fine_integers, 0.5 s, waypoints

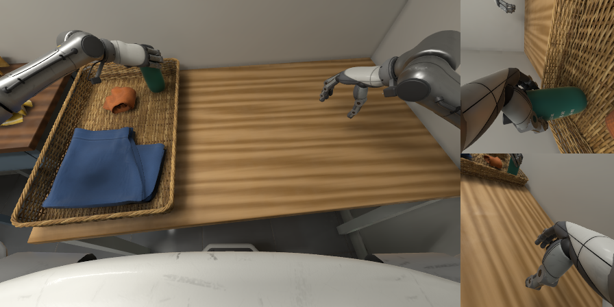R 567 -325 924, 0 0 -100, 81 58 0, 77, tips 11 4 134, 25 97 136, 6 98 135, -11 98 131. L 799 311 906, 75 0 -66, -1 100 0, 66, tips 12 -10 134, 25 -92 136, 6 -92 135, -11 -90 131. Base. Head 0 58. Camera 124 0 1361, 53 0 -85, 0 -100 0
56691,-32537,92379,14345,27940,-21,7745,1097,397,13378,2494,9736,13558,630,9787,13497,-1137,9834,13116,79857,31076,90594,-84,22977,-3,6579,1198,-1020,13382,2526,-9200,13557,627,-9237,13497,-1082,-8990,13086,0,0,0,15,10138

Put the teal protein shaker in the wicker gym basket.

56697,-32520,92401,14345,27944,-10,7727,1088,480,13375,2490,9755,13557,608,9709,13539,-1133,9839,13111,79792,31127,90539,-88,22985,-12,6806,1197,-913,13380,2522,-9301,13552,626,-9335,13497,-1095,-9078,13103,-4,10,4,18,10131
